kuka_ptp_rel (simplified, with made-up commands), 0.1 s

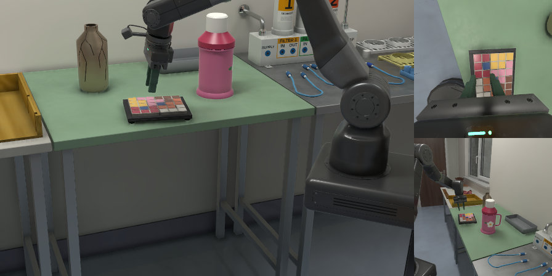R joints -5 40 75 -3 55 152, 650 -24 102, 18 -2 -98, 56 -82 12, 32. Torso joints 375. Base. Camera -55 1511 680, 30 -87 -40, -94 -34 2

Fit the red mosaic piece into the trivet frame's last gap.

PTP_REL {A1 0.17, A2 -2.48, A3 3.01, A4 -1.29, A5 -4.04, A6 -0.27}
GRIP(71.7)
